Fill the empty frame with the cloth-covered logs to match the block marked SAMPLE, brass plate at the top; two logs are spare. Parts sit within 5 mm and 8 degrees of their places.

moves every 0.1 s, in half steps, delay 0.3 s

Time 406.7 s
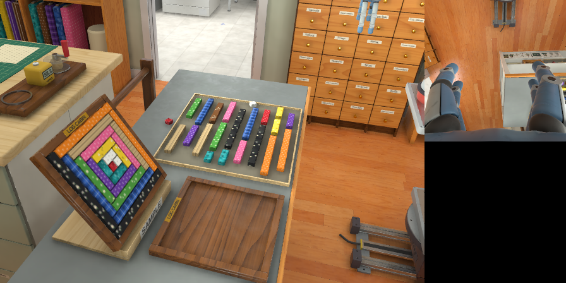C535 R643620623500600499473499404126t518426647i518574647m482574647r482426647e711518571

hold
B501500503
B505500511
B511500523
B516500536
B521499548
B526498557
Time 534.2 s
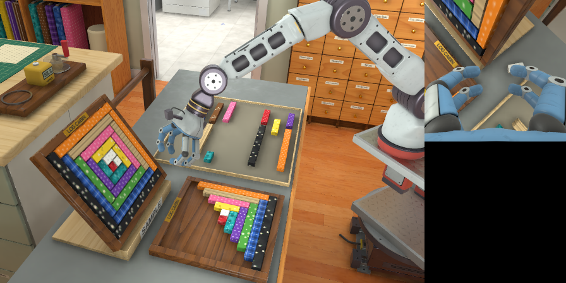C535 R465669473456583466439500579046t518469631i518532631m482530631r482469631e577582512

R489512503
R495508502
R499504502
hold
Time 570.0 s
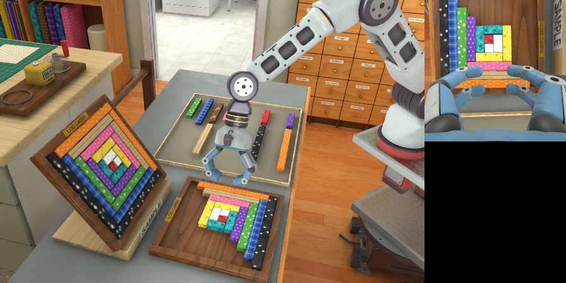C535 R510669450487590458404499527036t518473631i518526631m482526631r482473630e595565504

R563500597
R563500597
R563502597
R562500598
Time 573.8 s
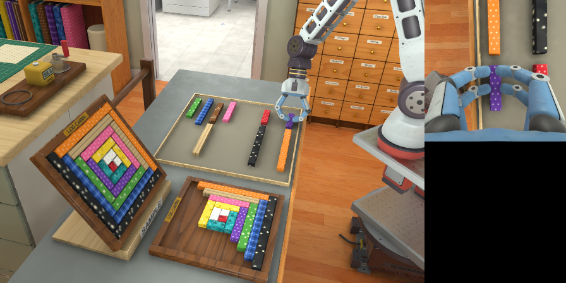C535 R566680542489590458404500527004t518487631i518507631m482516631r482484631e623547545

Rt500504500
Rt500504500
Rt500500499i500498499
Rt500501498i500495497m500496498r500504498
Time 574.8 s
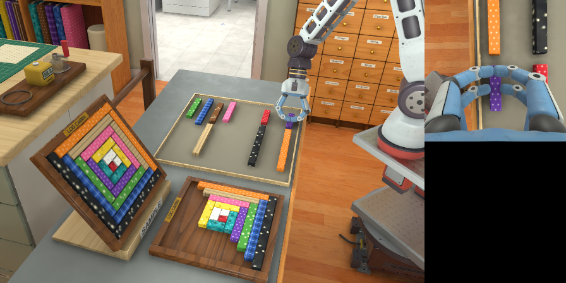C535 R566680542489590458404500527000t518492631i518504631m482516631r482484631e624547545

R462458436500522500500
R451470416499530502500
R443484405499534502500
R442492402499536502500t500501499i500497498
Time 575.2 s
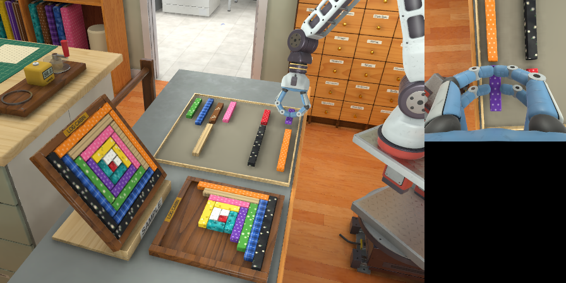C535 R564673538487590459405500531000t518492631i518504631m482516631r482484631e629544541

R440498401499536502500
R441498399499536502500
R441498399499536502500
R439498400499536502500
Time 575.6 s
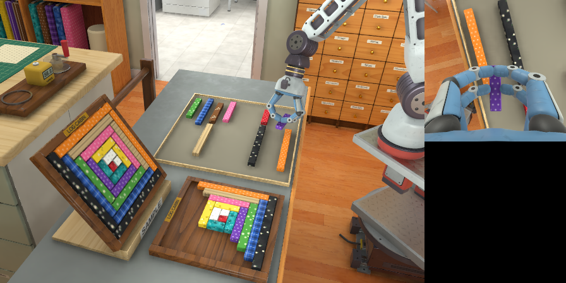C535 R551669517477590464416500554000t518491631i518504631m482516631r482484631e629543531

R439500400499536502500
R440498401498536504500
R446498404496534503500
R449498410497532501500t500501499
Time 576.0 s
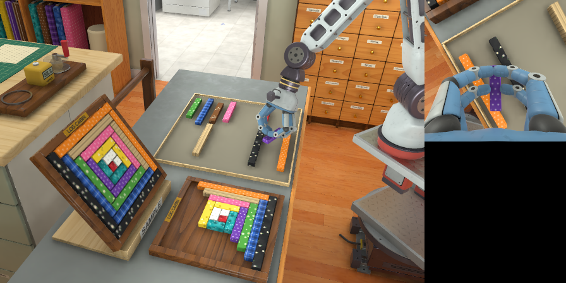C535 R541669500470590470429500571000t518491630i518504630m482516631r482484631e626544524

R450498413497532501500i500498498
R452498414499532502500
R451498411499532502500
R446500407497534501500
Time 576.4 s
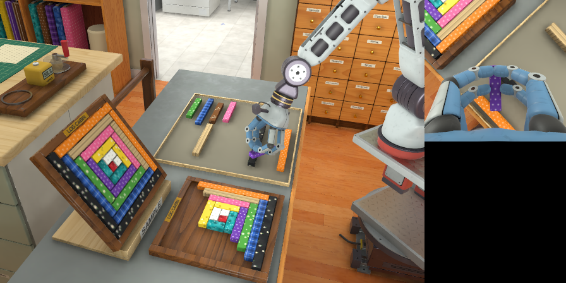C535 R530669480463590477448500585000t518491630i518504630m482516631r482484631e619547515

R442500402497536501500
R441500399500538500500
R442500397500538500500
R442500397499538502500
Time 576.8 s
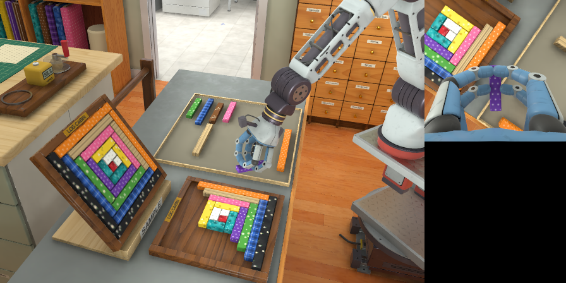C535 R520668463459590486469500595000t518491630i518504630m482516631r482484631e612553504

R444500398499538502500
R444502398499538502500
R445504401499536502500
R449510410499532502500
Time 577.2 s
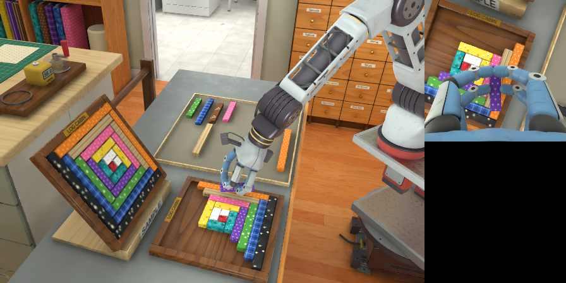C535 R508669442457590498495500600000t518491630i518504630m482516631r482484631e603564489

R458512427499526502500
R473516453499518502500
R487512474
R494508490
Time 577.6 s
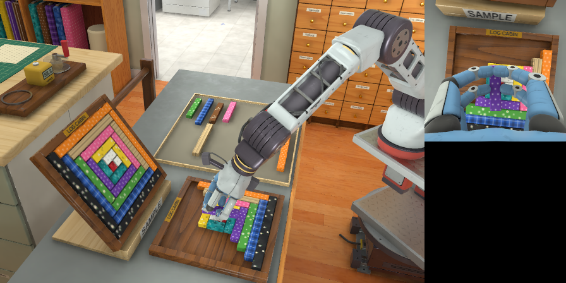C535 R498669422457590508520500598000t518491630i518504630m482516631r482484631e594582473

R497504496500500500500
R498502499
hold
hold
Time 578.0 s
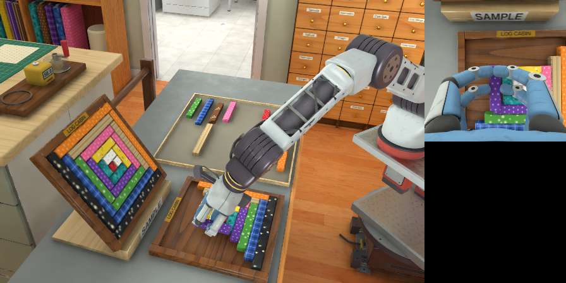C535 R494672416458590512528500596000t518491630i518504630m482516631r482484631e590592468

hold
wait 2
R501510503
R501520507i500497499
R501524507
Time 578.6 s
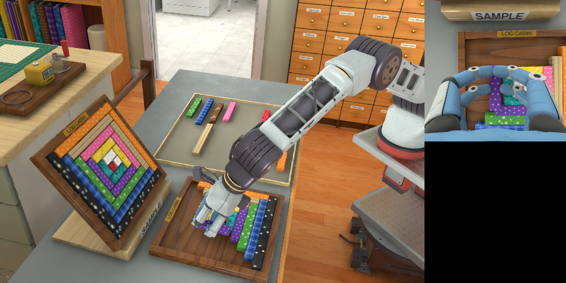C535 R494672416458590512528500596000t518491630i518504630m482516631r482484631e590593468

R502520505
R503516504
R504510505
R507504504
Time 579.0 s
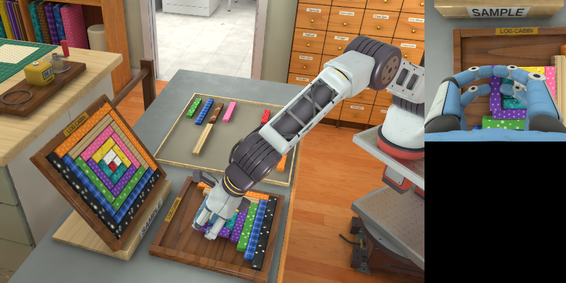C535 R494677417458590512528500596000t518491630i518504630m482516631r482484631e590593468

R507502504
hold
R502502501
R502502501
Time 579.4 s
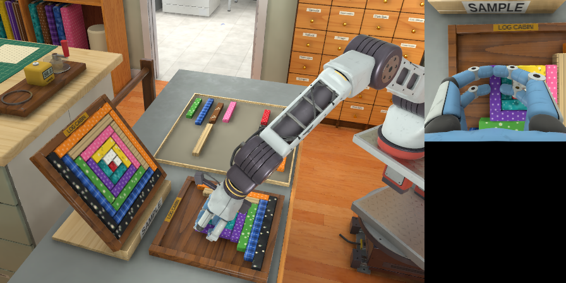C535 R495678418458590512528500596000t518491630i518504630m482515631r482484631e590592468

hold
hold
hold
hold
Rt500499500i500501499m500499499r500503498
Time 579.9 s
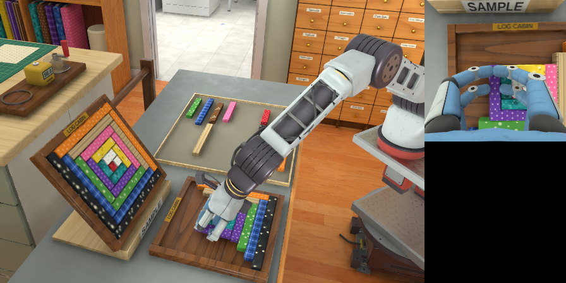C535 R495678418458590512528500596000t518491630i518504630m482515630r482483631e591592468

R503502499t500491502i500511501m500504500r500498499
R503500499t500485502i500520500m500510500r500492499
R502496501t500485501i500521501m500511501r500491500
R499484502t500490499i500514500m500508500
R501474507503498499500t500496499i500506500
R503464531503490499500
R507460561500480500500
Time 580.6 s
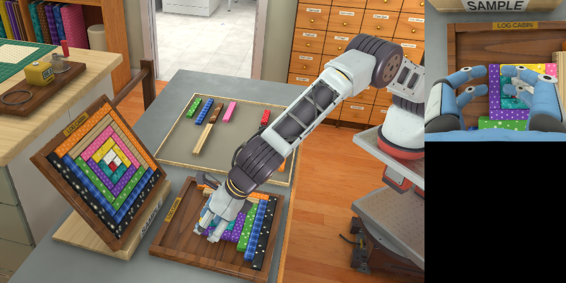C535 R496678418458590512528500596027t518477632i518520631m482523631r482477630e591591468

R509464592498470499500
R514478608500464500500
R514490620500462500500
R516496621500460500500
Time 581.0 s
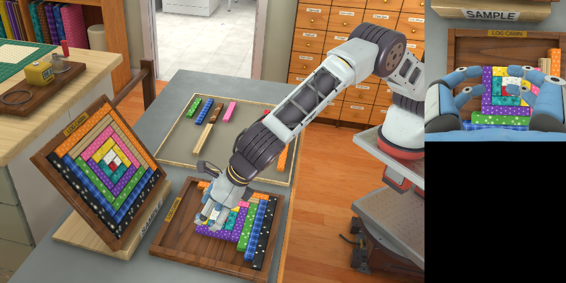C535 R496670426457590508519500598037t518473631i518526631m482526630r482474631e594579477

R514500620501460498500
R514498620501462498500
R514500620501462498500
R516500621500460500500
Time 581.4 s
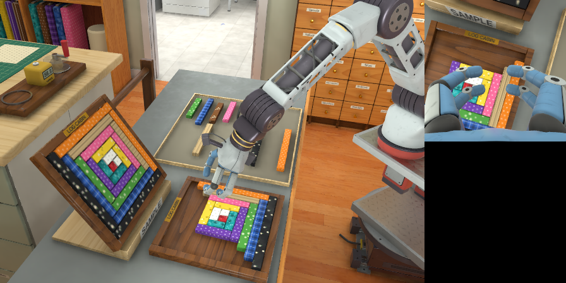C535 R498669446456590498495500600037t518473631i518526631m482526630r482474631e598567490

R514500620500460500500
R516498621503460499500
R517500619503460499500
R517500619501460498500
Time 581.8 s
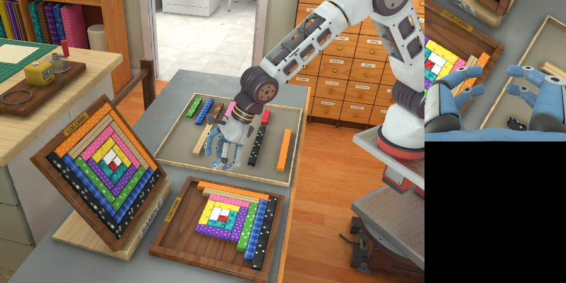C535 R502668473459590484465500594037t518473631i518526631m482526630r482474631e602558510

R517502619501460498500
R517500619501460498500
R518500617501460498500
R516500616501462498500
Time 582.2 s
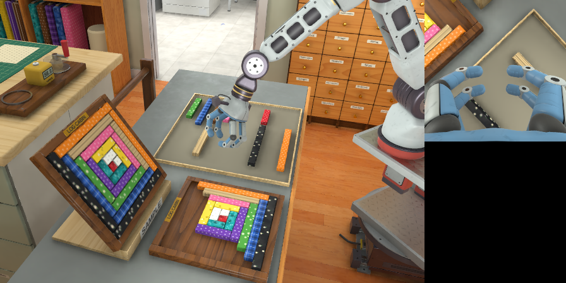C535 R505668497465590474440500580037t518473631i518526631m482526630r482474631e603556523

R518502617500462500500
R518502617500462500500
R517504619501462498500
R517506614501462498500
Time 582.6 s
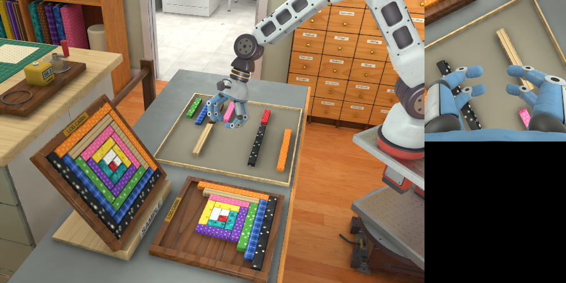C535 R508668518472590466423500564037t518473631i518526631m482526630r482474631e602556533

R516512604501466498500
R514518587501470498500
R509520558501480498500
R504518530500490500500
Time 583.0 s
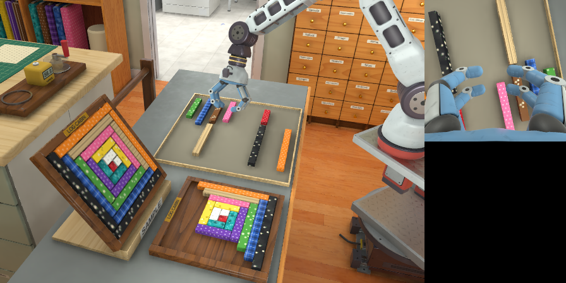C535 R511669542482590460409500541037t518473631i518526631m482526630r482474631e599560546

R501512510
R500508504
R501504503
hold
